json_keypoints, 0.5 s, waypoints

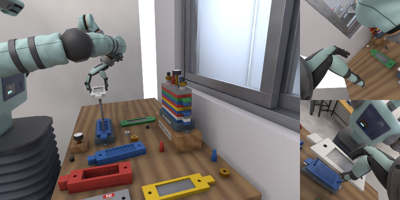R 418 7 1012, 1 -7 -100, -100 0 -1, 52, tips 13 6 104, 20 71 105, 5 71 105. L 496 169 1126, 0 0 -100, -100 0 0, 81, tips 13 10 103, 18 -89 104, 3 -90 105. Base. Camera 450 -800 1180, 23 93 -28, 97 -25 -5
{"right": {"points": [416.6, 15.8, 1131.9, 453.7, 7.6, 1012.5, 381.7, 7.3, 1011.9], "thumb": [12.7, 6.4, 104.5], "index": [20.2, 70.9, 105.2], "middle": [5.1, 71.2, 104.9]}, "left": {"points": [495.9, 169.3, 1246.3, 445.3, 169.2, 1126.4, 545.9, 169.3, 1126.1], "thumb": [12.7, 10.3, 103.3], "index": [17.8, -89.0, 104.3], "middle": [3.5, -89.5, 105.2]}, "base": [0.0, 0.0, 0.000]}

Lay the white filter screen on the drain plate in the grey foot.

{"right": {"points": [415.4, 14.1, 1125.2, 446.1, 7.3, 1005.8, 387.9, 7.1, 1005.1], "thumb": [15.0, 37.3, 98.5], "index": [19.0, 55.0, 103.3], "middle": [4.5, 57.2, 102.2]}, "left": {"points": [495.3, 168.9, 1246.4, 445.0, 169.2, 1126.4, 545.6, 169.2, 1126.4]}, "base": [-0.2, 0.0, 0.000]}
